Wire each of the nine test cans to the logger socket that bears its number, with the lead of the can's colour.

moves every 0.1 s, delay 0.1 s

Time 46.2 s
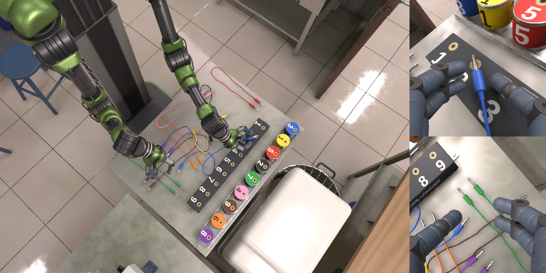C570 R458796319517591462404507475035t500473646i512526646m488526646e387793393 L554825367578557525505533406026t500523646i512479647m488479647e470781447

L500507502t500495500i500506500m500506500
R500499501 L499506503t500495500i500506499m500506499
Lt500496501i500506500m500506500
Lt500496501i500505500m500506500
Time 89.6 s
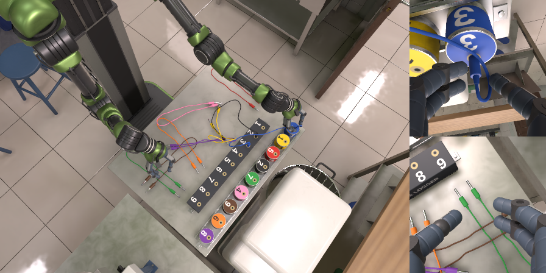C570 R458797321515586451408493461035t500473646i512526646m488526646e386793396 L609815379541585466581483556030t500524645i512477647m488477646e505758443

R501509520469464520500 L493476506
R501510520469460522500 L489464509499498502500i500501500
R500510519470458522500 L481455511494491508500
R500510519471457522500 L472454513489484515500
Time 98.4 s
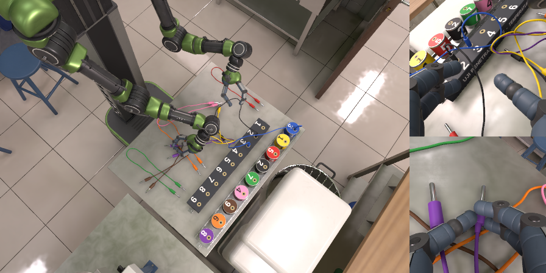C570 R466837361419557508486467593002t500490642i512506643m488513645e428778394 L538806404519547414410543504036t500527645i512474646m488474646e466793484

Rt500497502i500504502
Rt500500501i500500501m500496499
Rt500509496i500493497m500490497
Rt500518491i500485493m500483493
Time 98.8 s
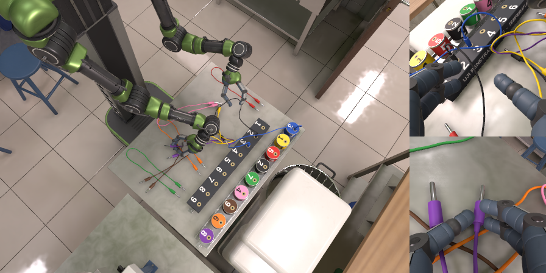C570 R466837361419557508486467593007t500488643i512510645m488513645e428778394 L538806404519547414410543504036t500527645i512474646m488474646e466793484

Rt500519490i500485493m500482493
Rm500481493
Rt500515492
Ri500495498m500480492
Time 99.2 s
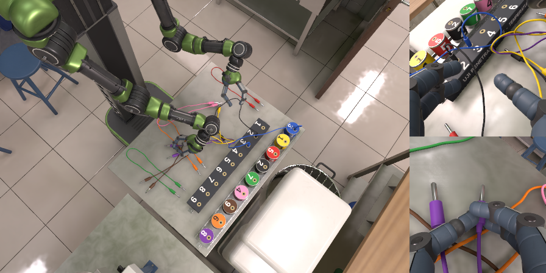C570 R466837361419557508486467593000t500493641i512500641m488513646e428778394 L538806404519547414410543504036t500527645i512474646m488474646e466793484

hold
Ri500494498
hold
hold
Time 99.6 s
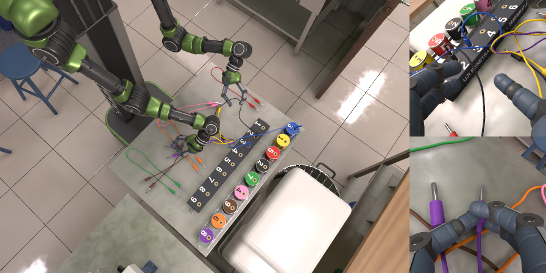C570 R466837361419557509486466593000t500493641i512500642m488513646e428778394 L538806404519547414410543504036t500527645i512474646m488474646e466793484

Rt500514493i500495497m500481492
Rt500506497i500503500m500488495
Rt500494502i500514503m500500499
Rt500487504i500520505m500506501
Rt500486504m500508501
Rt500487504m500508502
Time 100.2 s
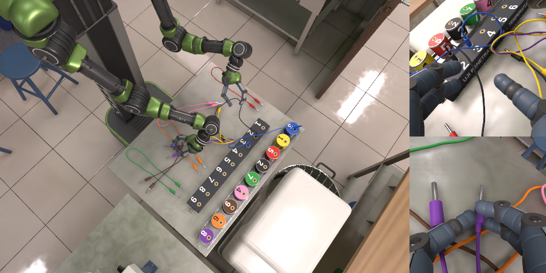C570 R466837361419557509486466593003t500490642i512506643m488513645e428778394 L538806404519547414410543504036t500527645i512474646m488474646e466793484

Rt500487503m500507501
Rt500486503m500503500
R498503499500499500500t500485504m500499500
R498503500500494500500t500484504
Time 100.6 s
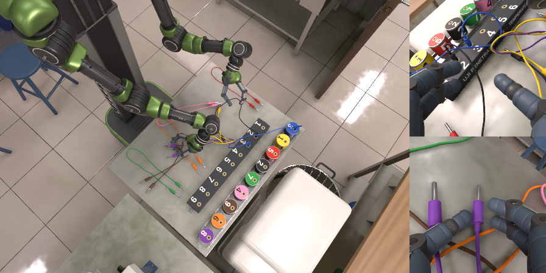C570 R466837362418557508486467593019t500485643i512520646m488522647e428778394 L538806404519547414410543504036t500527645i512474646m488474646e466793484

R497503501500489500500t500484504
R497503502500486500500t500483504
R497504501500487500500t500482504
R497504500501491500500t500482504
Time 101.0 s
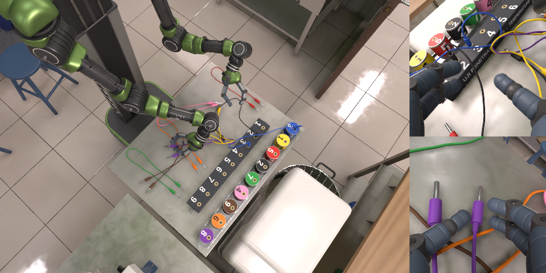C570 R466837362418557500478467592020t500483644i512520646m488520647e426779396 L538806404519547414410544504036t500527645i512474646m488474646e466793484

Rt500482504
R498504499t500482504
Rt500481504
hold
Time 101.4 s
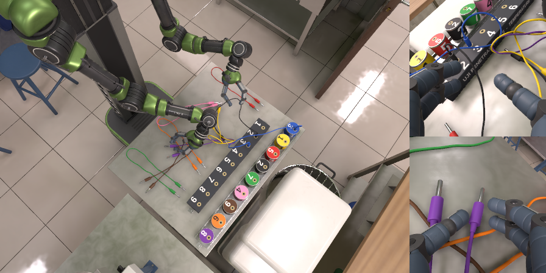C570 R466837362418557494471467590021t500481645i512520646m488520647e424781398 L538806404519547414410544504036t500527645i512474646m488474646e466793484

Rt500487504i500499500m500498500
Rt500500502i500495500m500495500
R498505498t500503501m500495500
Rt500504500i500495500m500495500
Rt500504500i500495500m500495500
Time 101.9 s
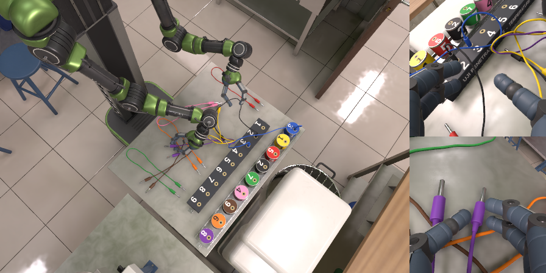C570 R466837362418557494471467590016t500484645i512517647m488516647e424781398 L538806404519547414410543504036t500527645i512474646m488474646e466793484

Rt500504501i500495500m500495500
Rt500498501i500495500m500499500
Ri500495500
Ri500495500
